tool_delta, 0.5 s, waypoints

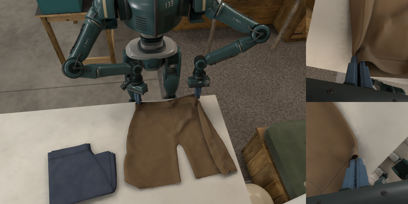R -81 1032 733, 4 94 -35, -83 23 52, 2. L 252 1034 772, 4 94 -35, -99 0 -11, 3. Base. Camera 1086, 0 82 58, 100 0 0

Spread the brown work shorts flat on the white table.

R494505502498499500498 L492500502500499500503 B500500500
